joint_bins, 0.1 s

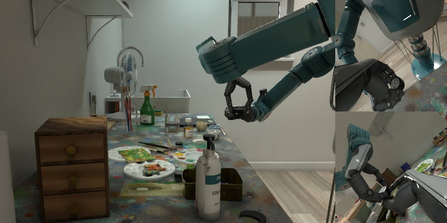R joints 75 14 -125 56 -140 -59 -55, 450 56 931, -62 79 0, 79 62 0, 14, tips 16 28 124, 17 67 125, 7 45 62. L joints 71 17 -64 74 97 -95 -76, 451 56 956, -2 6 -100, 65 76 3, 27, tips 19 -24 124, 28 -67 125, 7 -63 124. Torso joints 333. Camera -105 931 1122, 71 -69 -17, -70 -72 0

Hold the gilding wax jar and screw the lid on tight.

128 128 128 128 128 128 128 0 128 126 129 127 130 129 128 128 128 128 128 128 128 128 128 128 31 128 128 128 128 128 128 128 128 128 128
